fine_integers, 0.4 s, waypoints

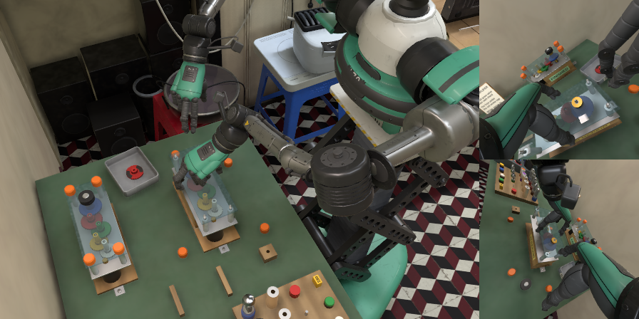R 404 -232 189, 0 0 -100, 64 77 0, 96, tips 15 -12 123, 23 103 125, 7 106 126, -10 40 66, -21 40 59. L 461 -77 133, 1 -9 -100, -100 0 -1, 88, tips 15 5 125, 24 -99 126, 6 -98 126, -10 -43 56, -22 -42 51. Base. Camera 664 627 1085, -26 -58 -77, -91 41 0
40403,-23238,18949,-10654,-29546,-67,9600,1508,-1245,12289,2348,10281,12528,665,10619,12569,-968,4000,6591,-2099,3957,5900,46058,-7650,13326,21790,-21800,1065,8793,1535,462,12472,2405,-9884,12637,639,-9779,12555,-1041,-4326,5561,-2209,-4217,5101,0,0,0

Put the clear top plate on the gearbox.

40404,-23237,18974,-10656,-29549,-65,9600,1515,-1218,12320,2325,10581,12463,655,10556,12548,-974,3998,6574,-2152,3956,5835,46039,-7761,13173,21796,-21797,1059,7315,1689,-1536,12669,2383,-9373,12739,631,-9131,12547,-1062,-4358,5531,-2140,-4130,5073,2,-1,2
